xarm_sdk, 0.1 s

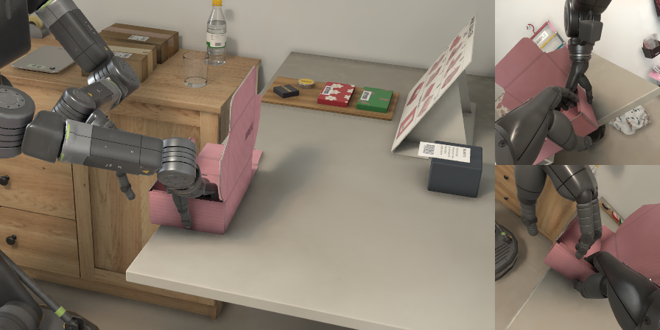R 539 -115 861, 0 2 -100, -4 100 2, 4, tips 15 51 121, 20 70 125, 4 70 124, -12 70 121, -27 70 109. L 449 -97 910, 35 -1 -94, -94 -4 -35, 73, tips 15 -4 124, 21 -95 125, 4 -90 125, -12 -90 122, -27 -92 108. Base. Camera 997 -1363 1680, -23 86 -46, 96 28 4
right.set_servo_cartesian([539.1, -115.0, 861.0, 178.9, 0.3, -177.5])
right.set_gripper_position(38)
right.move_thumb(15.4, 50.6, 121.3)
right.move_index(20.4, 69.6, 124.9)
right.move_middle(4.0, 70.2, 124.5)
right.move_ring(-11.9, 70.1, 120.6)
right.move_little(-27.0, 70.5, 109.5)
left.set_servo_cartesian([448.9, -97.1, 910.0, -159.7, -1.1, -88.0])
left.set_gripper_position(649)
left.move_thumb(15.2, -4.2, 124.1)
left.move_index(21.5, -95.3, 124.8)
left.move_middle(4.1, -89.7, 125.1)
left.move_ring(-12.2, -90.1, 121.6)
left.move_little(-27.5, -91.6, 108.4)
base.move(0.0, 0.0, 0.0)

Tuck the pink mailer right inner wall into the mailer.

right.set_servo_cartesian([538.3, -111.1, 862.2, 179.0, 0.2, -177.5])
right.set_gripper_position(50)
right.move_thumb(15.4, 50.1, 121.1)
right.move_index(20.4, 70.3, 124.7)
right.move_middle(3.8, 71.0, 124.2)
right.move_ring(-11.9, 72.1, 120.6)
right.move_little(-27.0, 72.5, 109.5)
left.set_servo_cartesian([447.1, -93.3, 893.6, -163.1, -0.1, -87.8])
left.set_gripper_position(513)
left.move_thumb(15.3, -4.1, 123.8)
left.move_index(20.5, -65.3, 123.8)
left.move_ring(-12.2, -90.2, 121.6)
left.move_little(-27.4, -91.6, 108.6)
base.move(-0.1, 0.0, 0.0)
